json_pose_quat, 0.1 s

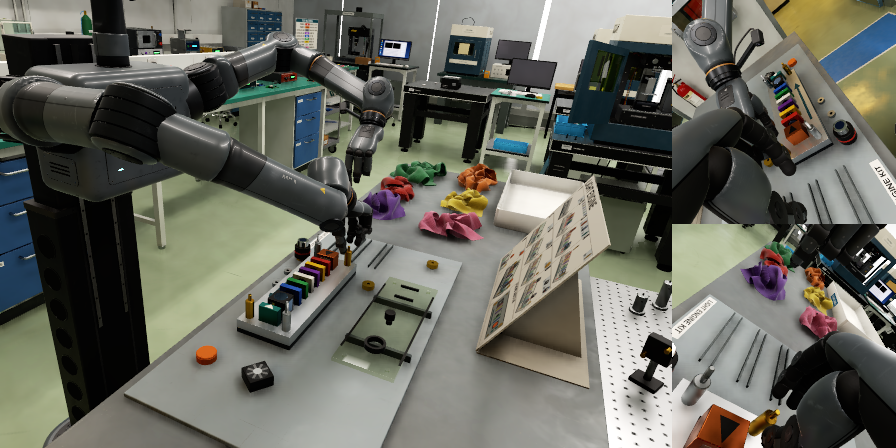R 530 165 96, 2 12 -99, 11 99 12, 27, tips 17 25 124, 25 68 124, 6 68 125, -13 40 67. L 467 319 188, 0 0 -100, -18 98 0, 14, tips 17 -25 124, 25 -67 124, 6 -44 75, -13 -40 66. Base. Camera 888 -692 545, -38 83 -40, 89 44 7
{"right": {"position": [0.530, 0.165, 0.096], "rotation": [0.009, 0.054, 0.997, 0.061], "gripper": 0.027, "thumb": [0.017, 0.025, 0.124], "index": [0.025, 0.068, 0.124], "middle": [0.006, 0.068, 0.125], "ring": [-0.013, 0.040, 0.067]}, "left": {"position": [0.467, 0.319, 0.188], "rotation": [0.000, 0.088, -0.996, 0.001], "gripper": 0.014, "thumb": [0.017, -0.025, 0.124], "index": [0.025, -0.067, 0.124], "middle": [0.006, -0.044, 0.075], "ring": [-0.013, -0.040, 0.066]}, "base": [0.000, 0.000, 0.000]}

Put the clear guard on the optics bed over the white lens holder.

{"right": {"position": [0.546, 0.151, 0.110], "rotation": [0.009, 0.060, 0.997, 0.054], "gripper": 0.030, "thumb": [0.017, 0.023, 0.124], "index": [0.025, 0.070, 0.124], "middle": [0.006, 0.070, 0.125]}}
